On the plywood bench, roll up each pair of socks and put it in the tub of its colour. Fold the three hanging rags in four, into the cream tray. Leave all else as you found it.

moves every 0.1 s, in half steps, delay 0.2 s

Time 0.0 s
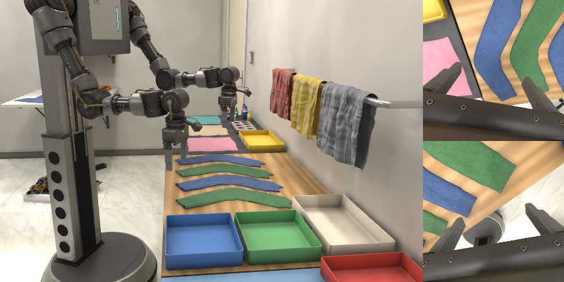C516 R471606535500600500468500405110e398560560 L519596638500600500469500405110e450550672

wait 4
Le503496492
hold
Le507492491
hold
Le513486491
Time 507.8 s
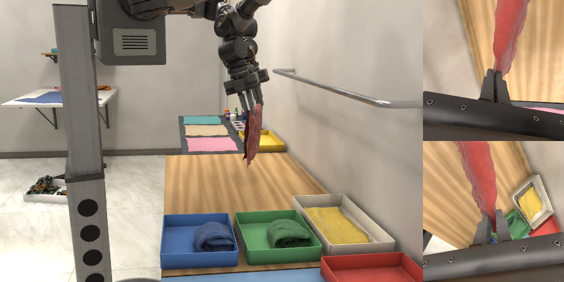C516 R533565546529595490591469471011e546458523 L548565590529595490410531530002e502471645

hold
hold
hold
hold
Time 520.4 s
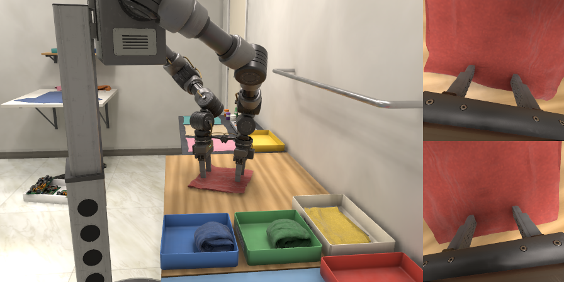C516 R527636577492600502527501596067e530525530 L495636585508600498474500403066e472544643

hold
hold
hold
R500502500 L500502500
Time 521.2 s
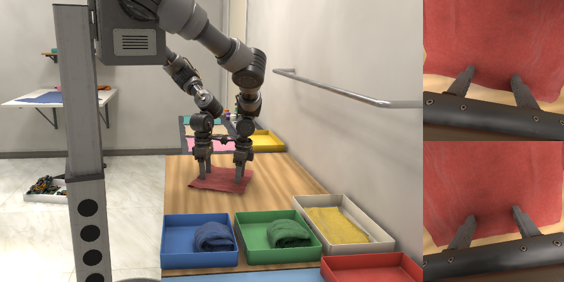C516 R527637576492600502527500596067e529526530 L495637585508600498474500403066e471545643

R498506500500500500496
R498506500500500502509
R500504498500500502495 L500504500500500500492
hold
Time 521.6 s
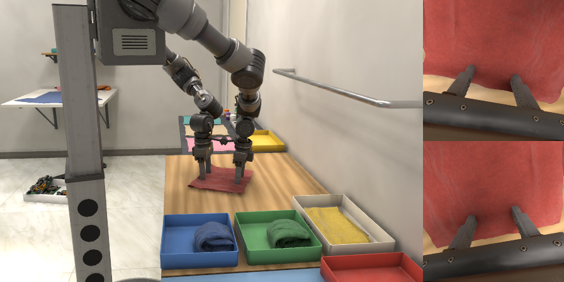C516 R527637577492600502527500596063e529526530 L495637585508600498474500403066e471545643

hold
hold
L500506500500500500497
hold
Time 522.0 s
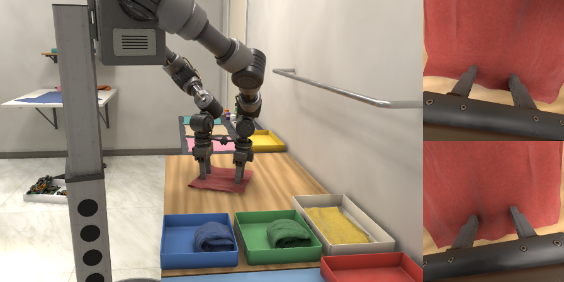C516 R527637577492600503527500596058e529526530 L495637585508600498474500403058e471545643

R500506498498500500490 L500504500500500500493
hold
R498504498
hold
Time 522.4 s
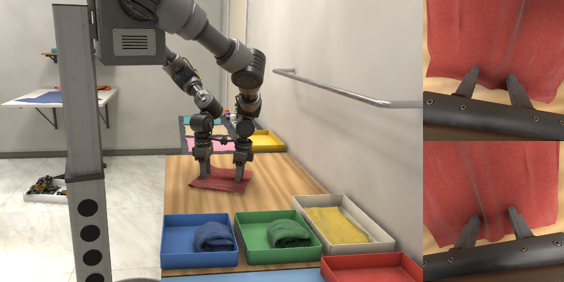C516 R527637577492600503527500596049e529526530 L496637585508600498474500403050e471545643

R500504498500500502493 L500506502500500500492
hold
R500506498500500500497 L498504502500500500497
hold
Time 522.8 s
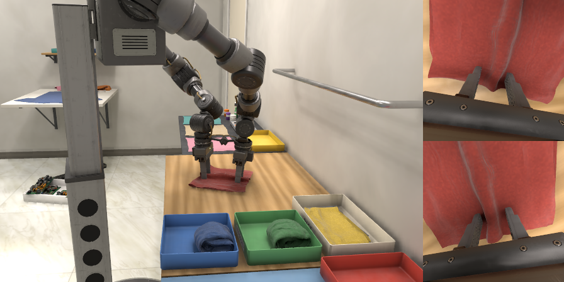C516 R527637577492600502527500596042e529526530 L496637585508600498474500403042e471545643

R500504498498500500494 L500506502500500500493
hold
R500504498500500502497
hold
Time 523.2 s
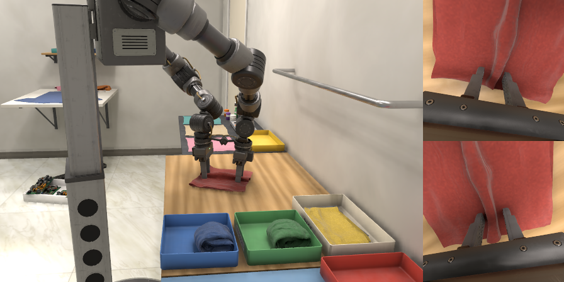C516 R527637577492600502527500596034e529526530 L496637585509600498474500403033e471545643

R500506498500500502494 L500504502500500500492
R500506498498500500500
R500504498498500500497
L498506500500500500497
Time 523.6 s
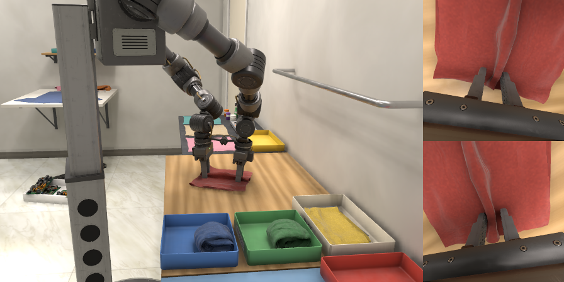C516 R527637577492600503527500596026e529526530 L496637585509600498474500403026e471545643

R498504498500500500493 L498506500500500500490
hold
L498504500
R500506498
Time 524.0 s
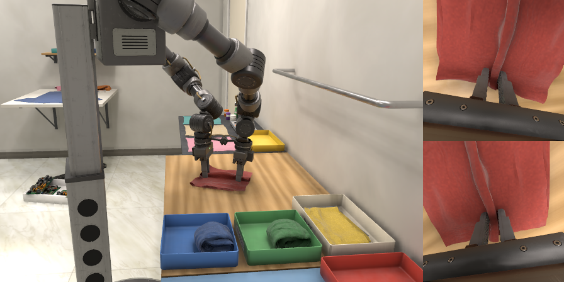C516 R527637577492600503527500596017e529526530 L496637585509600498474500403017e471545643

R500506498498500502492 L500506500500500500493
hold
R498504496498500502493 L498504500500500502494
R498504496500500500494 L498504500500500502494
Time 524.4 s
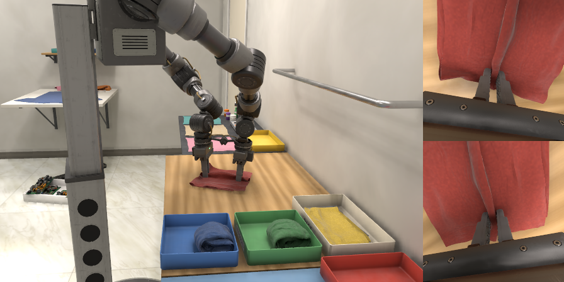C516 R527637577492600502527500596013e529526531 L496637585509600498474500403012e471545643

R500506496500500500494 L500506502
R500506498500500500494
R500504498498500502494
hold
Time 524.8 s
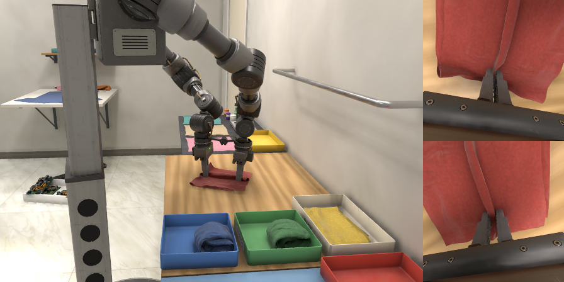C516 R527637577492600503527500596012e529526530 L495637585508600498474500403004e471545643

R500506498
R500506496500500500500
hold
hold
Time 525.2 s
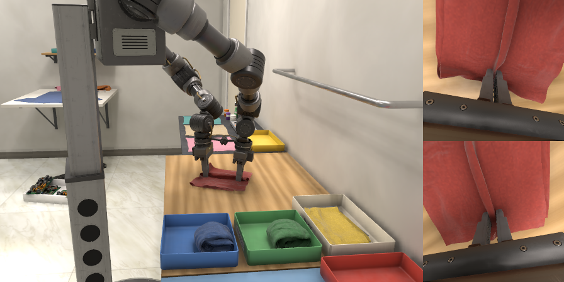C516 R527637577492600502527500596012e529526530 L495637585508600497474500403004e471545643

hold
hold
hold
L502500500
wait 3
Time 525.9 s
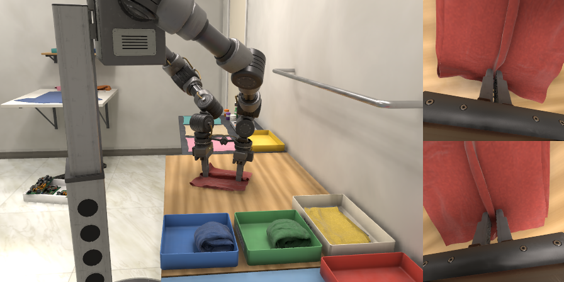C516 R527637577492600503527500596012e529526530 L496637585508600498474500403004e471545643

hold
R500502498 L500502500500500500504
R500500498498500500510 L500502500500500500495
R500498496498500500506
R500496496500500500516
R499496494
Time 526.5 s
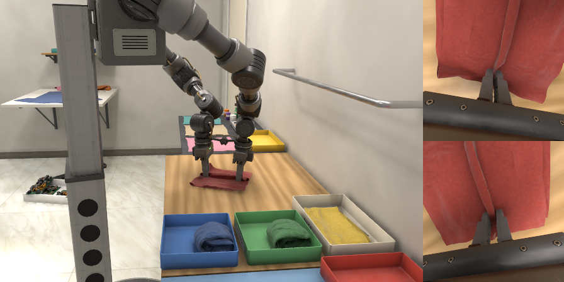C516 R527637577492600502527500596014e529526530 L496637585508600498474500403003e471545643

R499498494
hold
hold
hold
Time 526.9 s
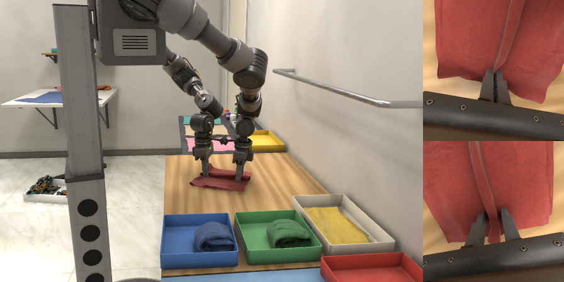C516 R527636575492600502527500596028e530525529 L496637585508600498474500403003e471545643

R498500498500500500503
R496500496
hold
hold
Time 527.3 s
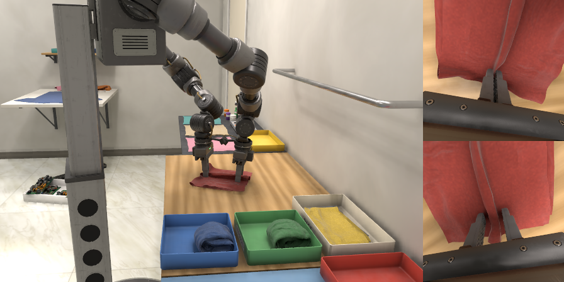C516 R527636575492600502527500596031e530525528 L496637585508600498474500403003e471545643

R500500498
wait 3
R500502500
R500504500
R500506500
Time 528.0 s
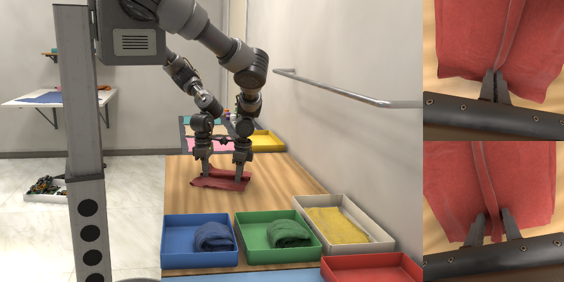C516 R527636575492600502527500596031e531525528 L496637585508600498474500403003e471545643

R500506500
R500506500
R500508500
R500506500500500500495
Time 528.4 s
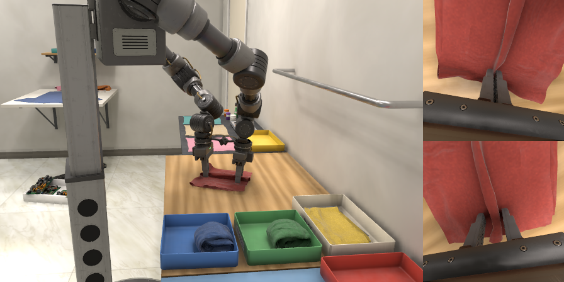C516 R527637575492600502527500596031e530526528 L496637585508600498474500403003e471545643

hold
R500504500498500502495
R500504498498500502497
hold
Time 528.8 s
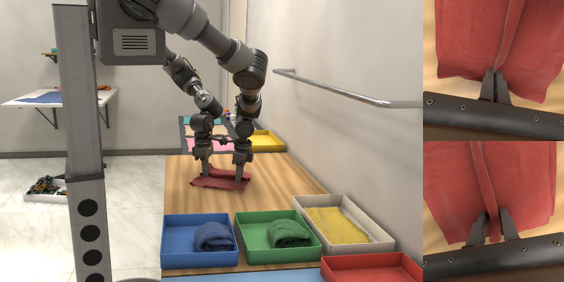C516 R527637575492600502527500596026e530526528 L496637585508600498474500403003e471545643

hold
R500506498
hold
R500504498500500500496
hold
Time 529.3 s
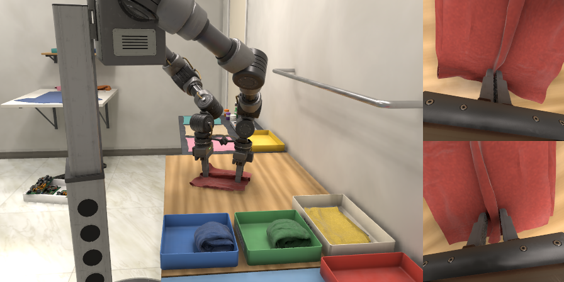C516 R527637575492600502527500596023e530526528 L496637585508600498474500403003e471545643

R500504496498500500497
hold
R498506498498500500495
hold
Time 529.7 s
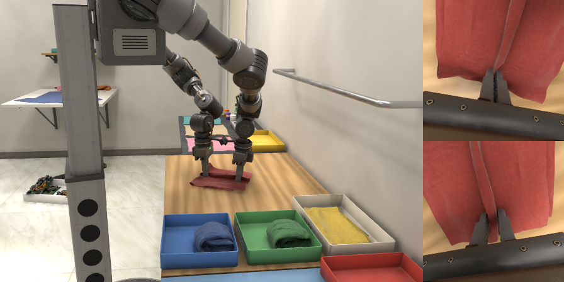C516 R527637575492600502527500596018e530526528 L496637585508600498474500403003e471545643

R498504498
hold
R500504498500500502495
hold
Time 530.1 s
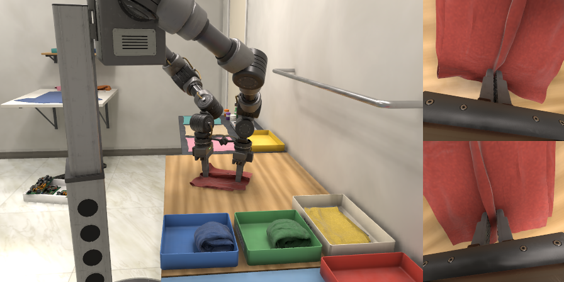C516 R527637575492600502527500596013e530526528 L496637585508600498474500403003e471545643

hold
hold
R500506498500500500495
hold
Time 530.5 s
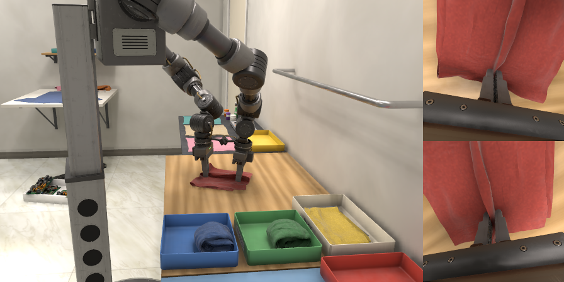C516 R527637575492600502527500596008e530526528 L496637585508600498474500403003e471545643

R500504498
hold
hold
R500506498
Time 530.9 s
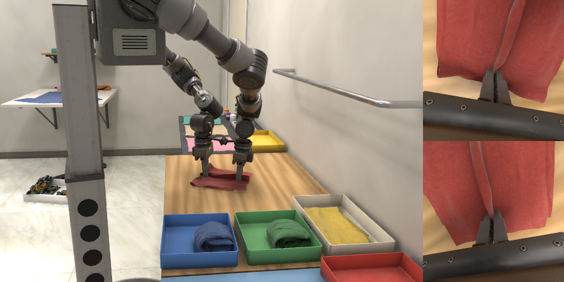C516 R527637575492600503527500596004e530526528 L496637585508600498474500403003e471545643

hold
R500504498
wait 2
R500496498498504500500 L500494502500506500500
R500486498498508500500 L498486502500510500500
R500470500 L500474502500510498500
R500460500 L500462500
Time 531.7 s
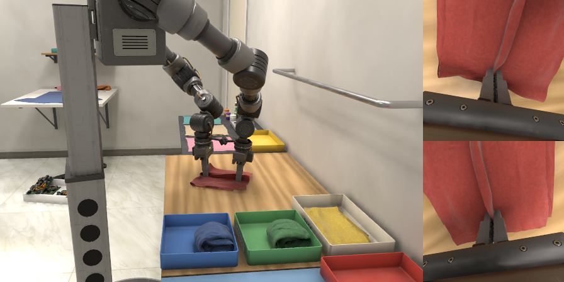C516 R527636575492600502529500596004e531525528 L495636585508600497471500404003e472544643

R500454500 L500456500
R500454500 L500454500
R500454500 L500456500
R502456500 L502454500e530470501
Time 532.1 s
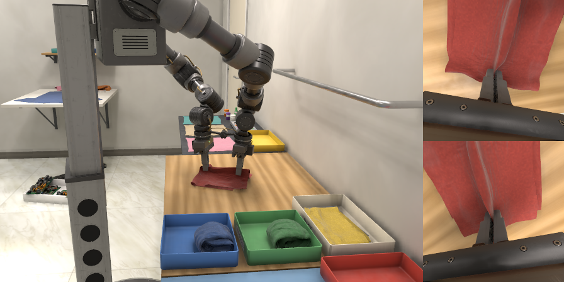C516 R527629575492600502530500595004e534522526 L495629585509600497469500405003e473542645

R502454500500502500500 L502454502502502500500e542458500
R504454502502502500500 L504454504504502500500e550448499
R506452503504502498500 L506452505504502500500e551446495
R506454503504504498500 L508452505504504500500e549444493
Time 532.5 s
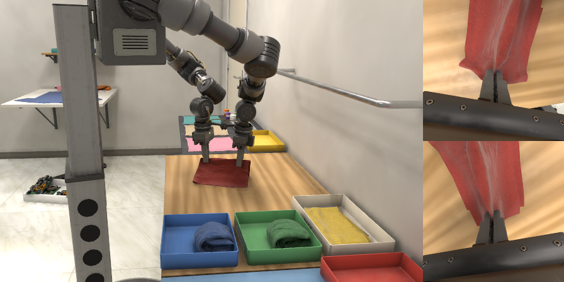C516 R527619575492600503531500595004e539515523 L496619586509600498468501405003e480535646

R508454501506504499500 L509454507506504499500e547444490
R510458501506504499500 L509458507506504499500e548440487
R510460503506504499500 L511462507506504499500e546440484
R510466501506506499500 L514466505506506499500e542440484
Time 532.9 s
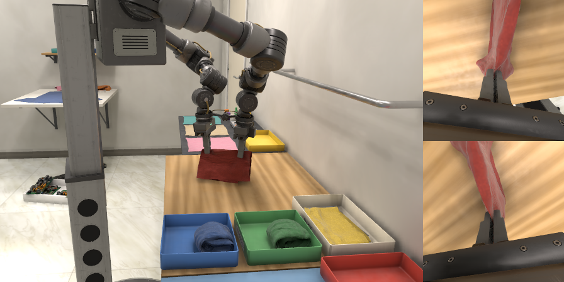C516 R529610575493600507533496594004e543510519 L498610587511599501466505406003e489524644

R512468501506506497500 L515468508506506499500e538442480
R514470499506508497500 L517470508508508499500e538440478
R516472500508508497500 L519472508508508499500e537440475
R518472500508510497500 L521472508508510497500e533440473
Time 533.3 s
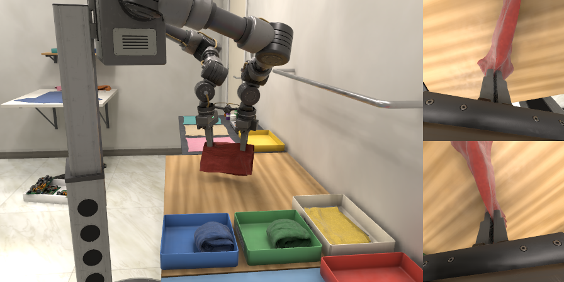C516 R531604576496599511537492592004e546506516 L500604588512599505463509408003e497513641

R522474498508510497500 L525472508508510497500e531438475
R522474498508512497500 L529474511510512497500e524450476
R526476497511514495500 L533476511511512495500e518462482
R528476499511514495500 L535476513511514495500
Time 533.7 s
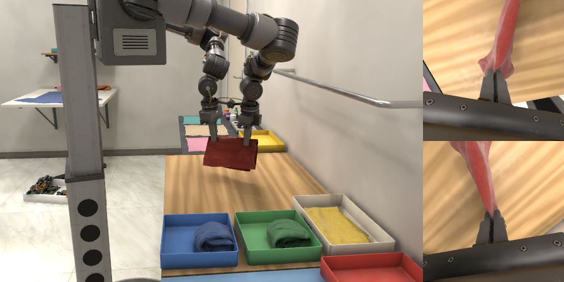C516 R535599575499599516543486589004e548504510 L505599590514599510457515411003e503501636

R530476497511514493500 L539476514511516493500
R532478499511516493500 L541478514511518493500
R534480497513518493500 L545480514513518491500
R536482497513518491500 L547480515513518491500
